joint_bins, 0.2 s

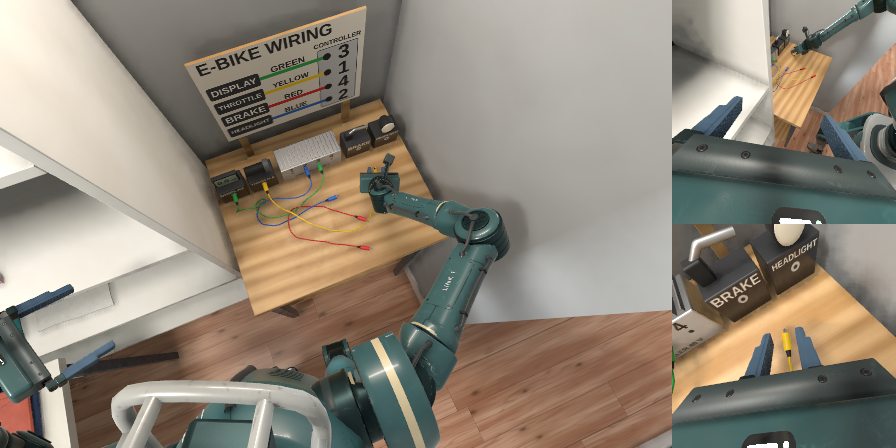R joints 79 58 -123 84 16 -36 -73, 564 -459 863, 67 -28 -69, -38 -93 1, 32. L joints 33 50 17 133 -71 97 -14, 336 212 1252, 34 -75 -56, -94 -33 -13, 110. Torso joints 481. Base. Camera 159 -171 1836, 29 -10 -95, -37 -93 -1

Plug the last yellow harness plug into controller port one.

119 122 131 119 121 131 136 73 128 128 128 128 128 128 128 255 128 128 128 128
